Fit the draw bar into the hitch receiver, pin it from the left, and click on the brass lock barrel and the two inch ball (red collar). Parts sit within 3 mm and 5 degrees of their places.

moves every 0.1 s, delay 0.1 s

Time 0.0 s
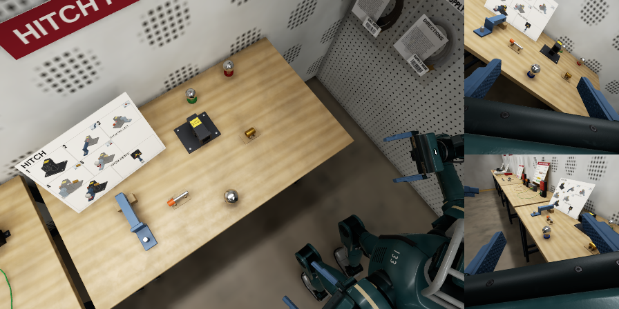C572 R612703315402507484483480596110e694765345 L541712232432529568560469573110e571742136

hold
R500498500 L500498500
R500493500e500493500 L500493500e500493500
R500486500e500486500 L500486500e500486500
R500479500e500480500 L500480500e500480500
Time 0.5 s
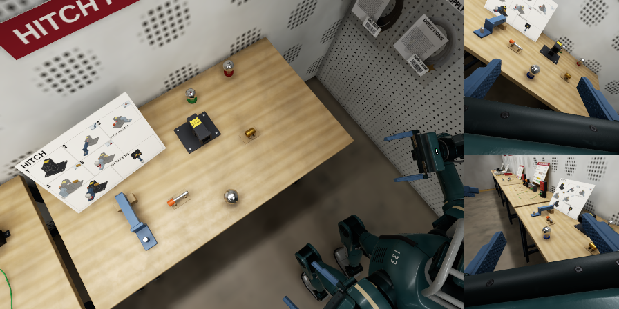C572 R612700315402507484483480596110e694762345 L541709232432529568560469573110e571739136

R500475500e499475501 L500475500e499475500
R500473500e498474501 L500473500e499474501
R500478500e499478500 L500478500e500478500
R500479500e500479500 L500479500e500479500
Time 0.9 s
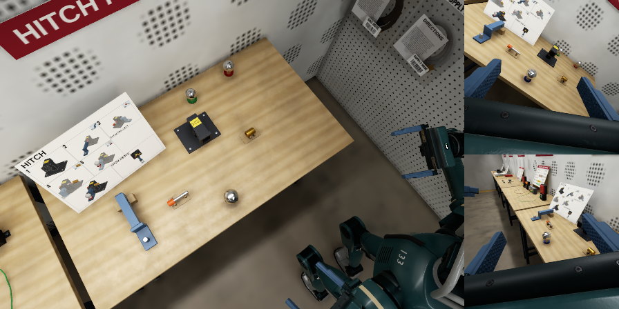C572 R612690315402507484482480596110e694752346 L541699232432529568560469573110e571729136

R500479500e501478500 L500478500e500478500
R500478500e500478500 L500478500e500478500
R500478500e500478500 L500478500e500478500
R500479500e500479500 L500479500e500479500
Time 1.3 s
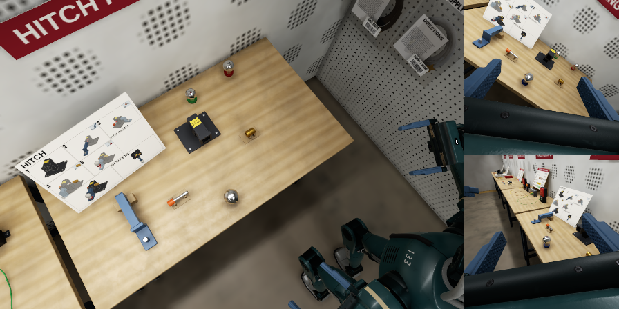C572 R612681315402507484482480596110e694743345 L541689232432529568560469573110e571720136

R500479500e500479500 L500479500e500479500
R500479500e500479500 L500479500e500479500
R500478500e500478500 L500478500e500478500
R500481500e501481500 L500481500e500481500
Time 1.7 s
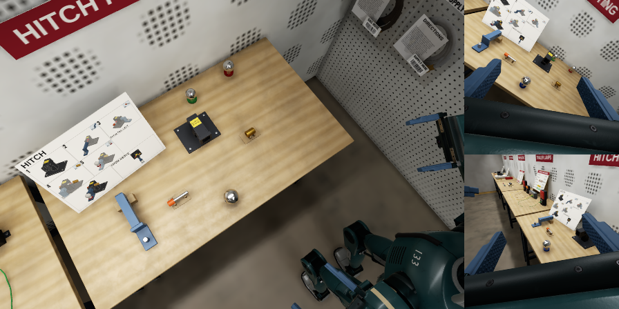C572 R612672315402507484482480596110e694734346 L541680232432529568560469573110e571711136

R500487500e502486499 L500487500e501486499
R500494500 L500494500
hold
R500500500
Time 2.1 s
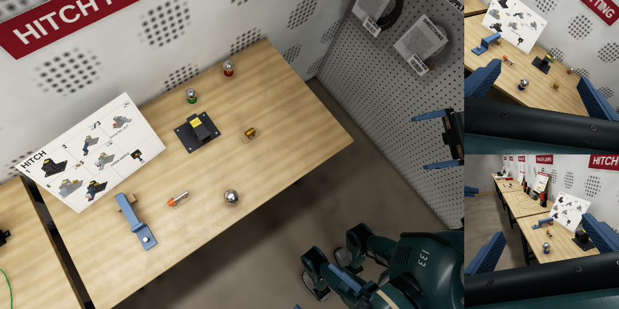C572 R612669315402507484483480596110e694731345 L541677232432529568560469573110e571707136

hold
hold
B502501501
B507504504
B516509509
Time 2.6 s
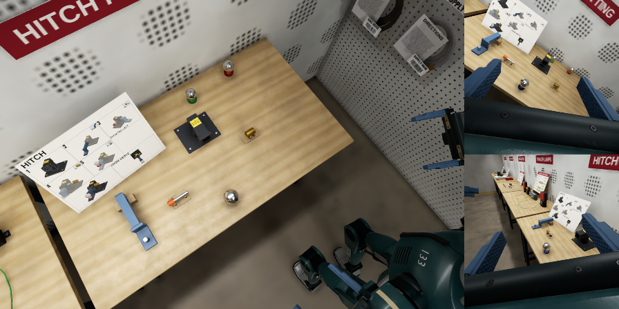C572 R611668315402507483482480596110e693730346 L541677232432529568560469574110e570707136

B526515514
B535520519
B542524523
B548528526
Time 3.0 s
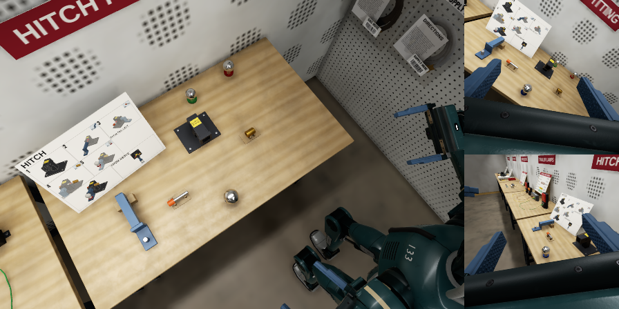C572 R599668318402507480479480596110e680730352 L531677233430529565557469576110e564707139

B554531529
B558533531
B560535533
B560536533
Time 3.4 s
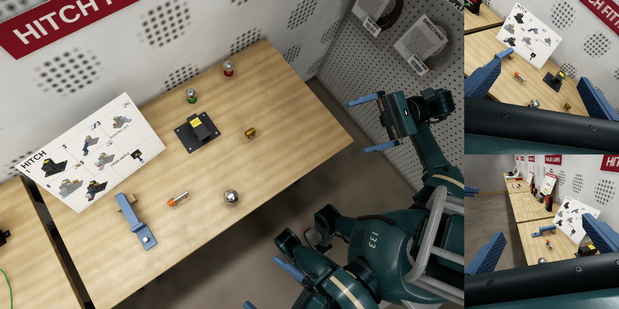C572 R565668327405507471470480593110e638730369 L506677235424529558550469581110e546707145

B560536533
B559534532
B556532531
B551529528
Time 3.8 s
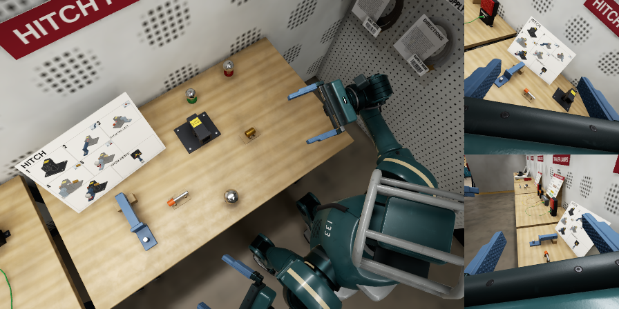C572 R529668331408507462461480590110e599730380 L479677235419529551542469585110e528707148

B545526525
B538522521
B530518517
B521512512
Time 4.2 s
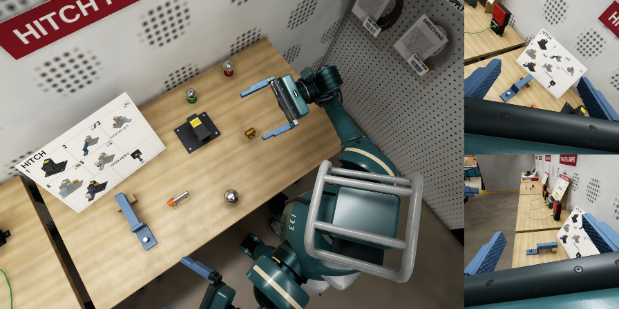C572 R504668332411507455455480587110e572730386 L461677232416529545536469588110e517707149

B512506506
hold
hold
hold
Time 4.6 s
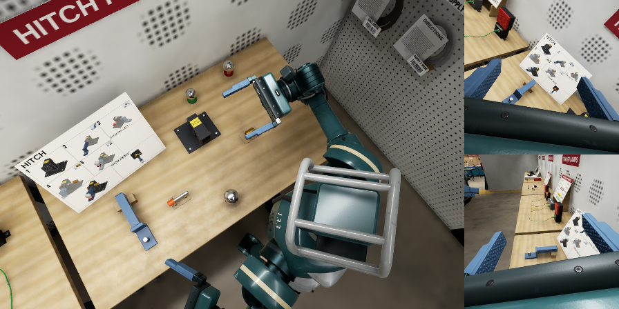C572 R499668332411507454454480586110e568730386 L457677232415529544535469588110e515707150

hold
hold
hold
hold
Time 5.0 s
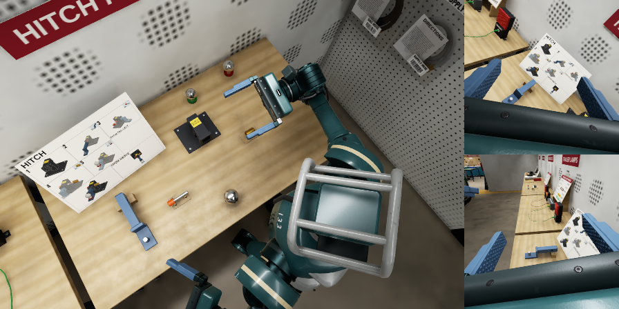C572 R499668332411507454454480586110e568730386 L457677232415529544535469588110e515707150

hold
L499499500
L498498501501500501500
L496495502502499502500
L494492504504499503500
L492488505505499504500
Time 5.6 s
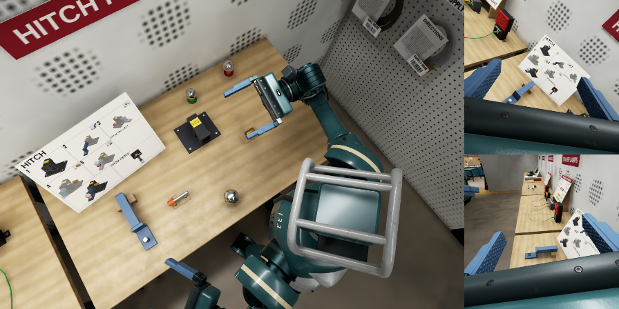C572 R499668332411507454454480586110e568730386 L456675232414527543534468588110e514706150

L490486506506500505500
L489483508507500506500
L488481510508500507500
L488479512509501508500
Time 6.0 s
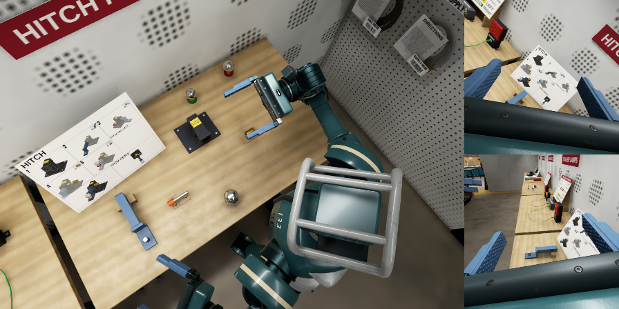C572 R499668332411507454454480586110e568730386 L452669235412516545537462585110e511703150

L488477515510502509500e490490502
L488476517510504510500e489489504
L490475520510505511500e488489503
L492475523511508511500e485490505
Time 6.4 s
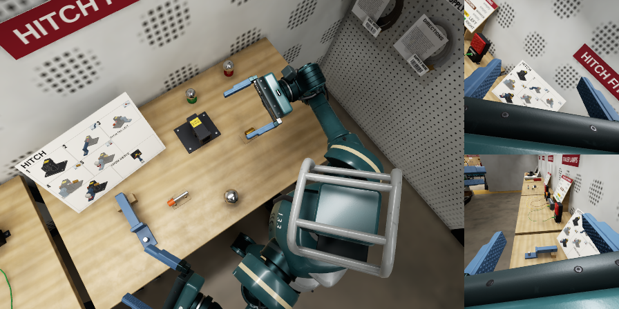C572 R499668332411507454454480586110e568730386 L447660242413498549545456578110e506698152

L495477526510510510500e484490505
L498480529509512510500e483490506
L501483532509514510500e482491506
L504488536507517509500e479492507
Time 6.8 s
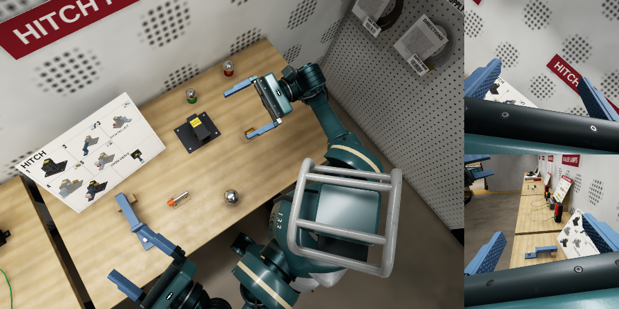C572 R499668332411507454454480586110e568730386 L445651251421481558559453566110e501695153

L507494537505519507500e480493507
L511501539503521506500e479494508
L515509540500523505500e479496508
L517516539497524503500e478498509
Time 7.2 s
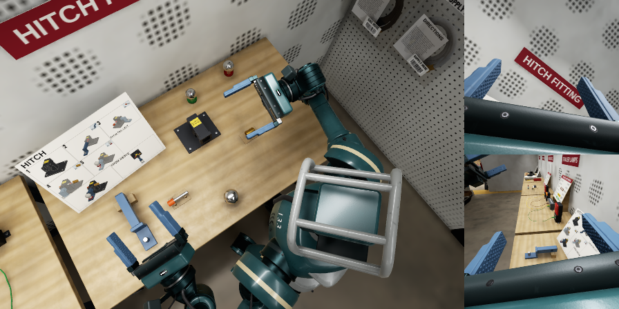C572 R499668332411507454454480586110e568730386 L447648267441468574579456543110e493691157

L518524537495524501500e478500509
L520531534492524500500e479501509
L521537531489524500500e478504509
L520539525487522501500
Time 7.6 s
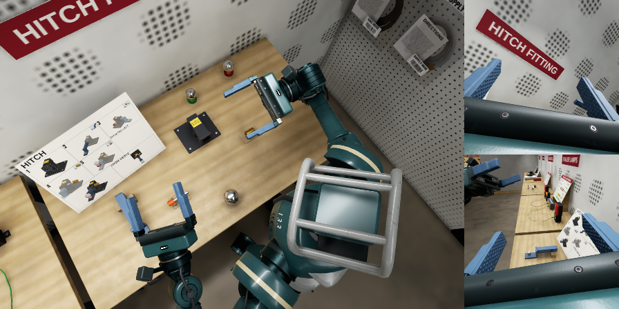C572 R499668332411507454454480586110e568730386 L456659284475474593591461514110e481691162

L517542519485520502500e479511508
L514543513484518504500e480514508
L508547509482515504500e480517507
L502549505481512504500e481518508
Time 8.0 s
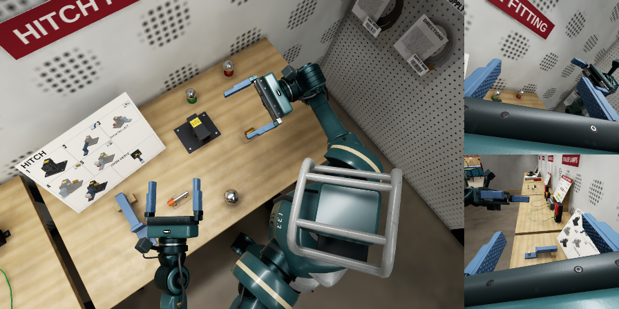C572 R499668332411507454454480586110e568730386 L463677292503495600594465495110e473697165

L495551501479508505500e483518508
L488552497479505506500e484521509
L480550494479501506500e486521508
L474547492480498506500e487523508
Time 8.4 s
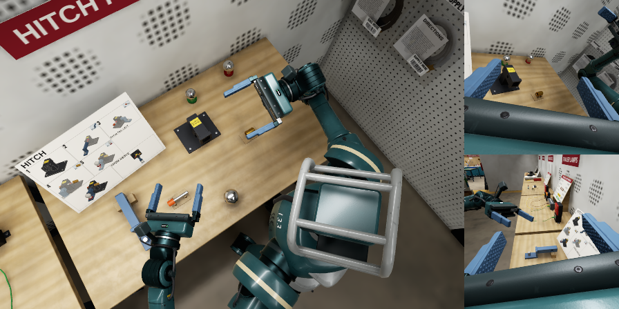C572 R499668332411507454454480586110e568730386 L460698292513524596595470495110e466706169

L468544489481495507500e487523508
L464541487481493507500e490525507
L461539485482491506500e491523509
L461536484483489505500e492522508
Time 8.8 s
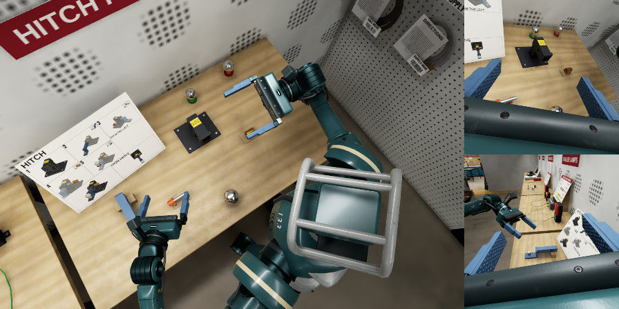C572 R499668332411507454454480586110e568730386 L448714289505547588597478507110e462714171

L461534482484487504500e494521507
L463530480485487504500e495520507
L466527480486487503500e495518508
L469524481488487502500e496517508
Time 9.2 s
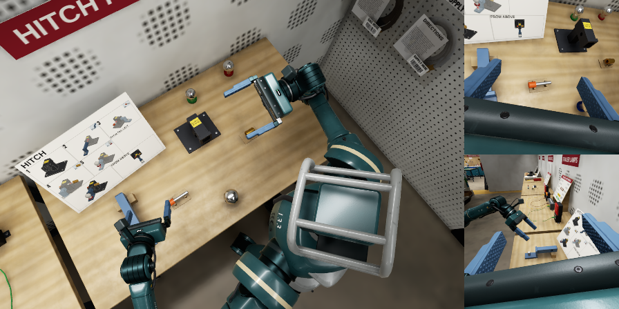C572 R499668332411507454454480586110e568730387 L432729282488565575596488527110e459723175

L473521482489488501500e497514506
L476519482490488501500e498513505
L480515484492489501500e498512506
L484513486493491500500e498509505
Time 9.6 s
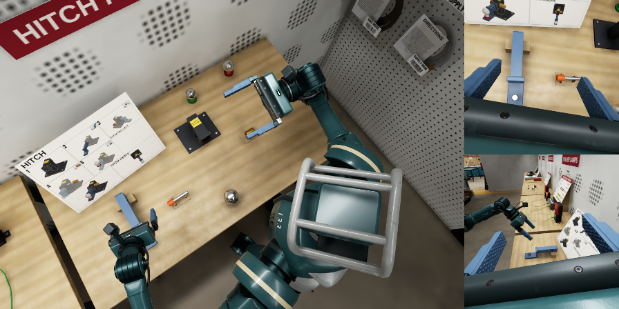C572 R499668332411507454454480586110e568730386 L419739273473577558588496547110e458730178

L488510488495493500500e499507504
L491507491496495500500e499506503
L494505494497496500500e500505501
hold
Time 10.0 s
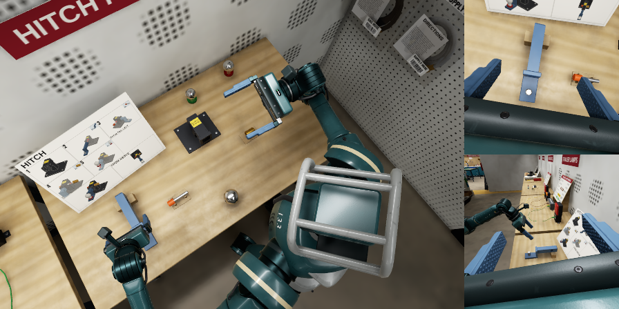C572 R499668332411507454454480586110e568730386 L415743269468581550584499555110e458733179

hold
L500500500
hold
hold
R500506503500501499500 L499504501500500500497
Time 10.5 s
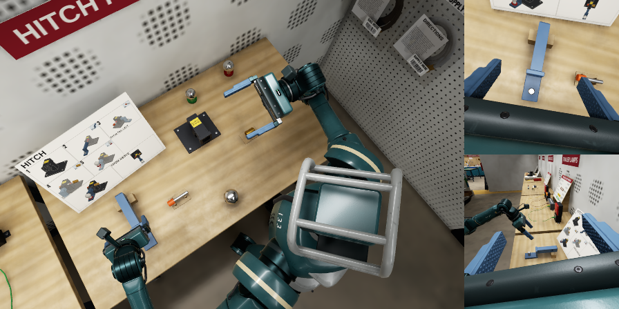C572 R499668332411507454454480586110e568730386 L414743268467581549583500556110e458733180

R500513508500503497492 L498509503500500500486
R500525515499507493500 L496518507
R500535521499509490491 L494525509500500501484
R500544526499511488500 L492533511
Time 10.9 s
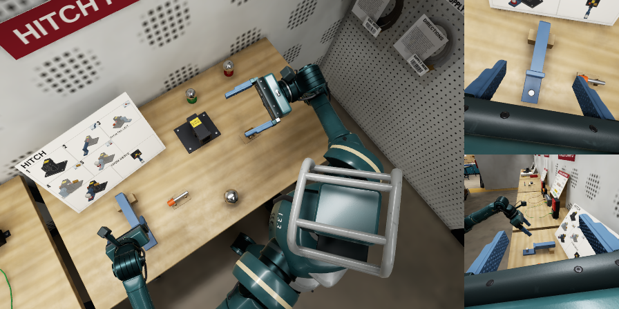C572 R499676336409512460458483589098e575734387 L413749270467581549583500556092e458736181

R501549529499512487493 L491536513500500500482
R501551530498513486500 L491534513501499500500
R501551530498513486493 L492531511501499501488
R502550529499513486500 L493527509
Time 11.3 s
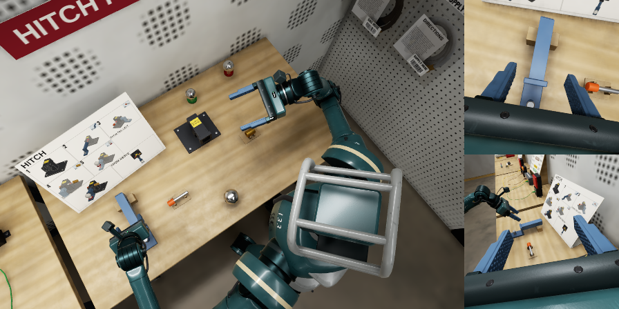C572 R499696348407529475472493596084e589741387 L409763275467581549583500556065e458743184

R502551530499513486493e527511496 L494524508500500500500
R502550530499513486500e523510495 L495518506
R502550530499513486493 L497513504
R503550530499513486500 L499507502
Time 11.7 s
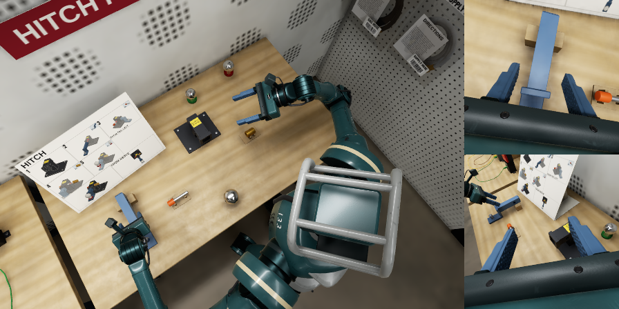C572 R501717361412546491489498599070e599745385 L407772278466581549583500556062e459747187

R503551529498513486493
R503550530498513486500 L500500500
R504550530499513486493
R504547527499513487500
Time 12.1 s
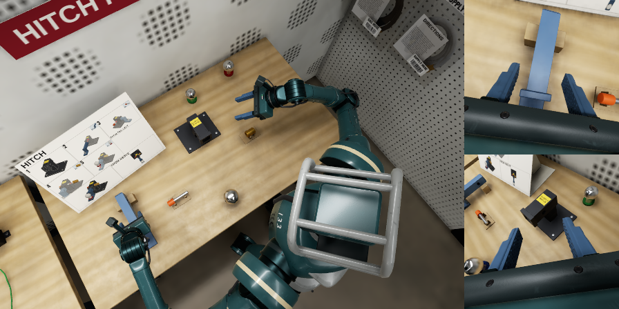C572 R502738373423563505508501600055e605747383 L407773279466581549583500556062e459748187

R503543525499512487497
R501538521499511488500
R500532517499509491500
R499525511500506494500
